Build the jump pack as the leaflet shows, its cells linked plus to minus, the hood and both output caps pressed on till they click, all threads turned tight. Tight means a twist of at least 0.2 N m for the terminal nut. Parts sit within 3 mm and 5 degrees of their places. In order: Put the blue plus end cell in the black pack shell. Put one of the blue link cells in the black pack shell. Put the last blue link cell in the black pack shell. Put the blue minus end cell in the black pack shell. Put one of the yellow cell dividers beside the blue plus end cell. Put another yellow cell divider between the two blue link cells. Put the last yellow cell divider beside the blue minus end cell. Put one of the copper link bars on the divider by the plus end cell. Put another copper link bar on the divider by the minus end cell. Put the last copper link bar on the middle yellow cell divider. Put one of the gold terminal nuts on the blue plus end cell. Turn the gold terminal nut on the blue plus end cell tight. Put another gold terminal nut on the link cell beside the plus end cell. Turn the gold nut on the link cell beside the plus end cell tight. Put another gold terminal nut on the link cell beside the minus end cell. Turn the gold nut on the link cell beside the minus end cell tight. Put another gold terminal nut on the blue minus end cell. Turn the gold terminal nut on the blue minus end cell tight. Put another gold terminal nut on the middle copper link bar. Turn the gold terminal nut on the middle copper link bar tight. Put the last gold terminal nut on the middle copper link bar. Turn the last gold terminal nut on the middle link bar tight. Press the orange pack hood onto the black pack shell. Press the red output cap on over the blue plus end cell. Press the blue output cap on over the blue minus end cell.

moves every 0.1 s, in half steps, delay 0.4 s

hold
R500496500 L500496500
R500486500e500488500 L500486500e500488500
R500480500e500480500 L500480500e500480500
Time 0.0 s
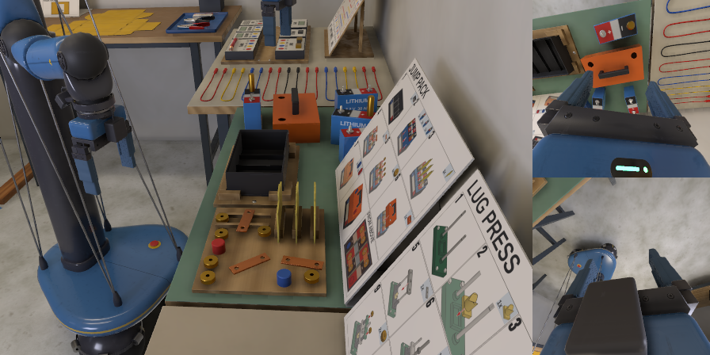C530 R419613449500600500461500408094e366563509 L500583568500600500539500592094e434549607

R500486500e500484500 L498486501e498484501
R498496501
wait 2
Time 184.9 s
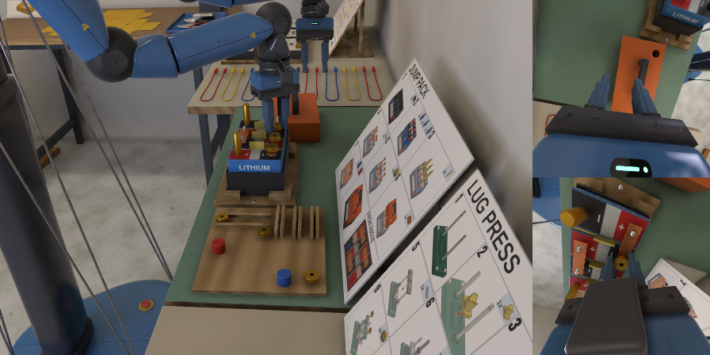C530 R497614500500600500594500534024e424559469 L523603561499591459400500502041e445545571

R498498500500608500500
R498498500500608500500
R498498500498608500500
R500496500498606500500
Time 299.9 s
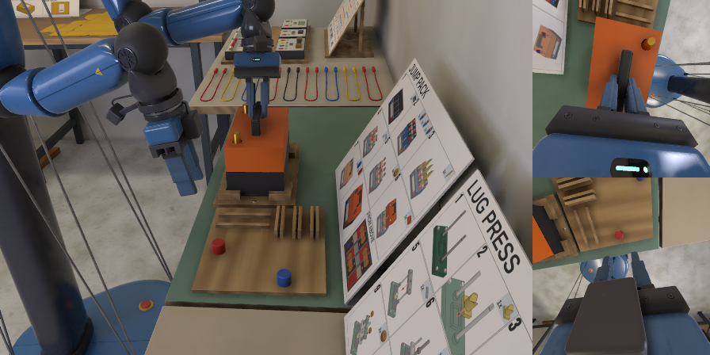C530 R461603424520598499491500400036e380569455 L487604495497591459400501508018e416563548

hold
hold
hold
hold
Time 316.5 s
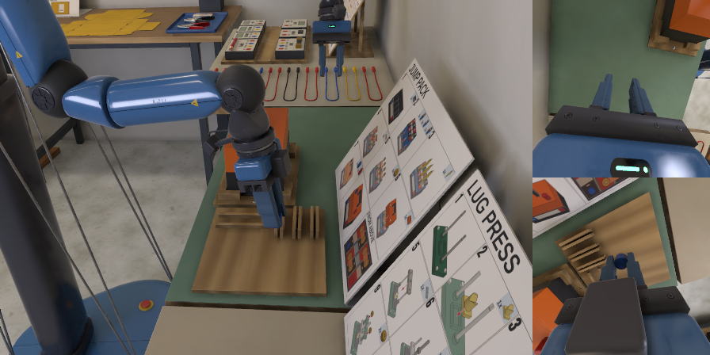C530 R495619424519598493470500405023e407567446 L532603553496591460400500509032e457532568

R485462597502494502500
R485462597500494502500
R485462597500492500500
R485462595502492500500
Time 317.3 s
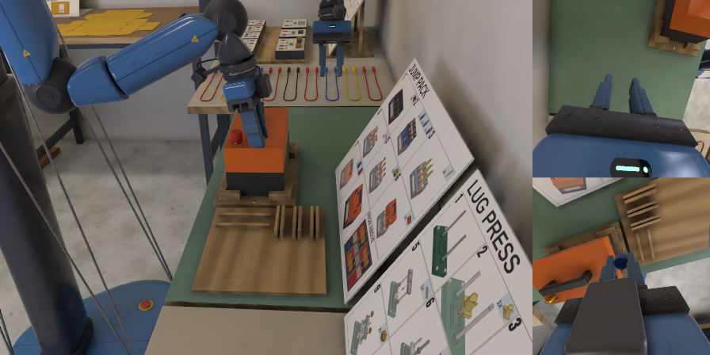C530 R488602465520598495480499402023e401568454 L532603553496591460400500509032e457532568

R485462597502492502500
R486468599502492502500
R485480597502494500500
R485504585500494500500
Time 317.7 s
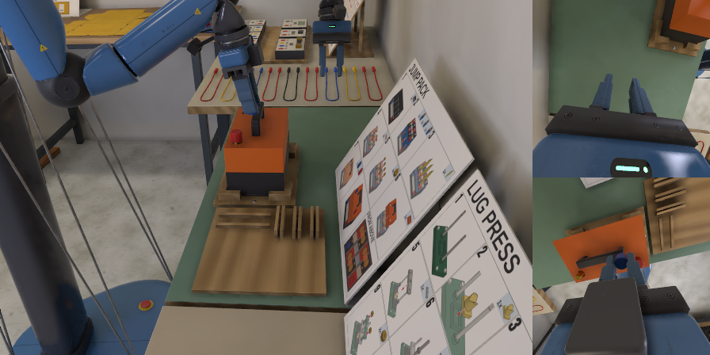C530 R485594484520598496484499401023e404567459 L532603553496591460400500509032e457532568

R488526568500494500500
R494532540
R497526515
R498516502
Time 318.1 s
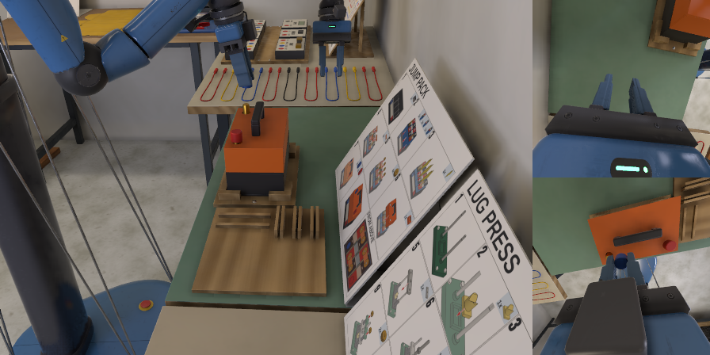C530 R481588507520598498489500401023e409565467 L532603553496591460400500509032e457532568

hold
hold
hold
R500518500
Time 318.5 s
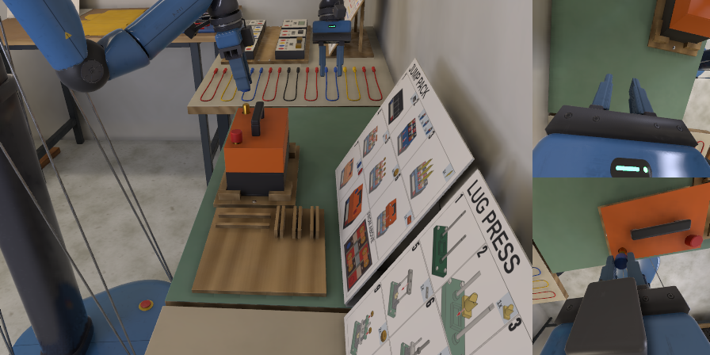C530 R480594515520598498491499400023e409564470 L532603553496591460400500509032e457532568

R500534500
R500534498
R500528498
R500522498
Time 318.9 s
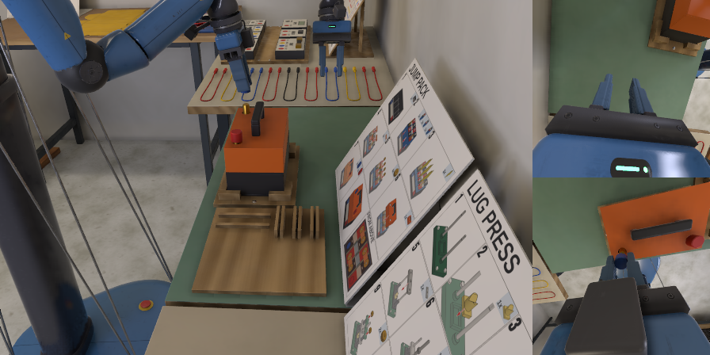C530 R480595515520598498491500400023e409564470 L532603553496591460400500509032e457532568

R498520500
R498520500
R500518500
R500516500
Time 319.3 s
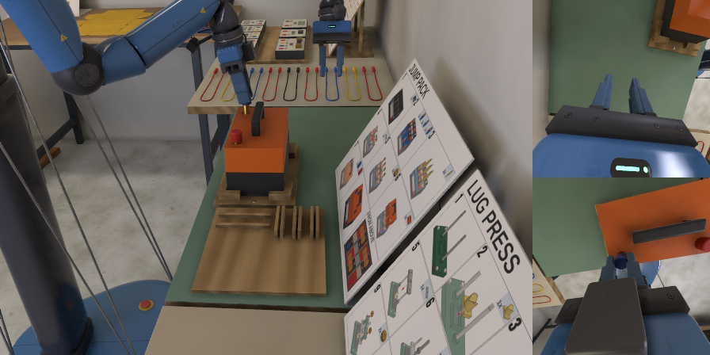C530 R480602514520598498491500400023e407565469 L532603553496591460400500509032e457532568

R500514500
R500514500
hold
hold
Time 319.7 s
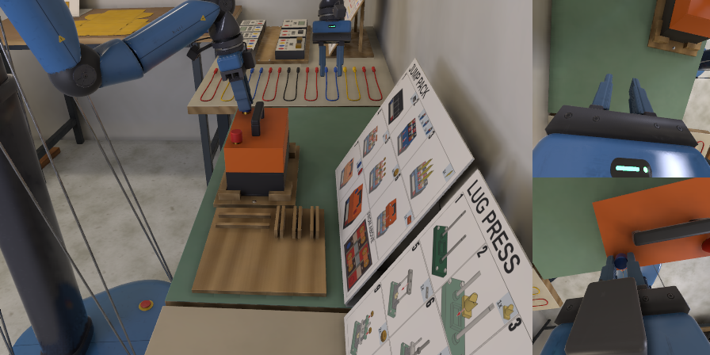C530 R480606515520598498491500400023e406565468 L532603553496591460400500509032e457532568

R500506500
R500500500
R500496500
R500492500
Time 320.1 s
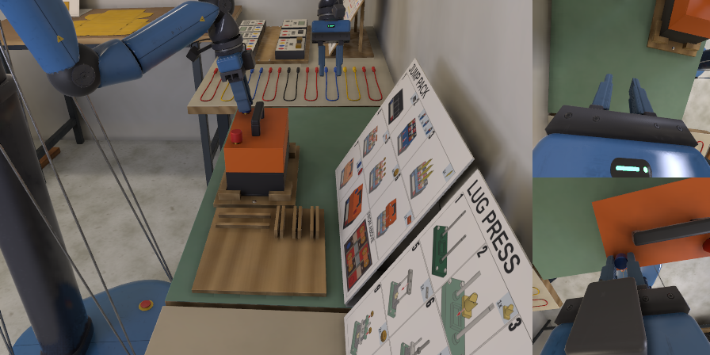C530 R480606515520598498491500400023e406565468 L532603553497591460400500509032e457532568

hold
hold
R500496500502500500510
R500498500
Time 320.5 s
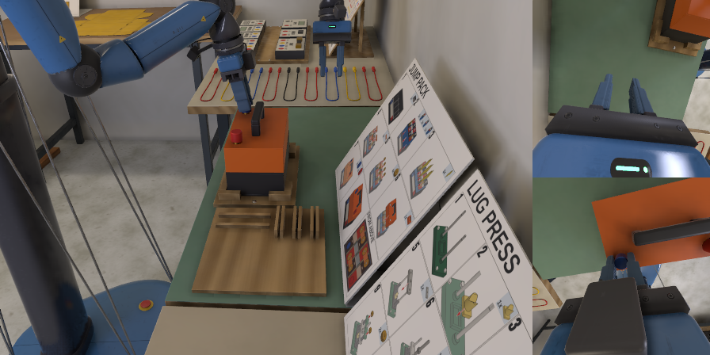C530 R480606515520598498491499400023e406565468 L533603553496591460400500509032e457532568

R500500500
hold
hold
hold
hold
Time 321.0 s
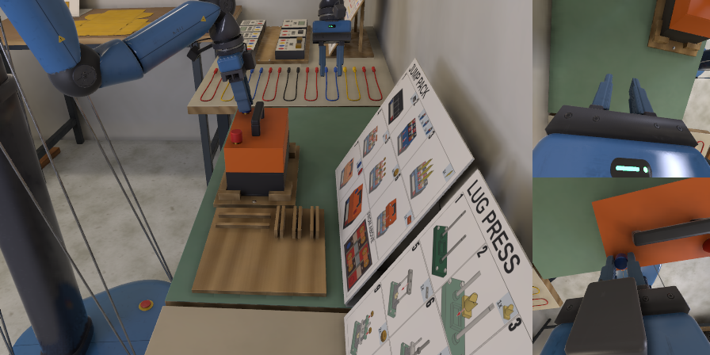C530 R480606515520598498491500400031e406565468 L532603553496591460400500509032e457532568

hold
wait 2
R498498500
hold
hold
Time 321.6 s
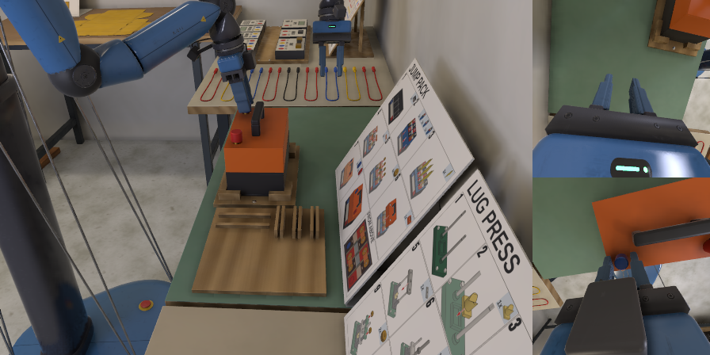C530 R480606515520598499491500400033e406565468 L532603553496591460400500509032e457532568

hold
R497478496
R493458487
R483460457
R468474425
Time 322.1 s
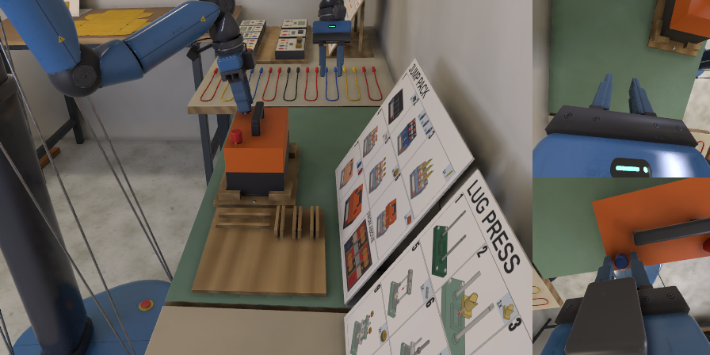C530 R480606515520598499491500400033e406565468 L532603553496591460400500509032e457532568

R460484408
R458492405
R455496403498500500500
R458498405
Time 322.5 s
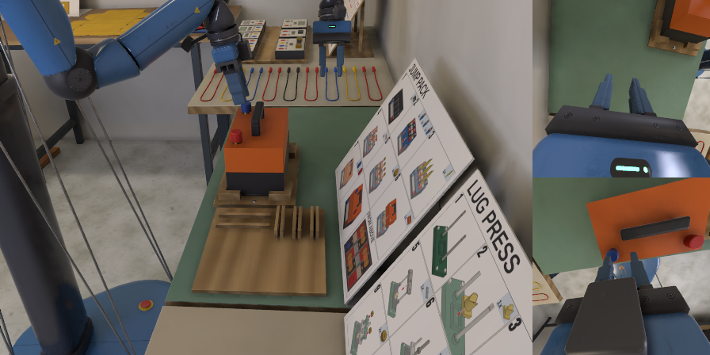C530 R477599508520598499491500400033e405566466 L533603553496591460400500509032e457532568

R460500406
R460500404
R458498405
R458498405
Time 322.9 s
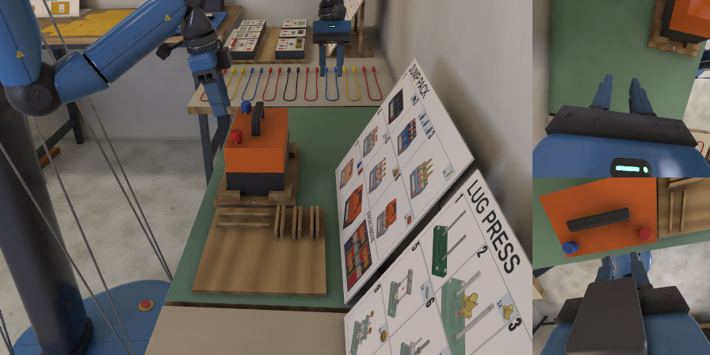C530 R468597487520598499492501400033e392569455 L532603553496591460400500509032e457532568

R461498410
R467500421
R476500444
R485500466
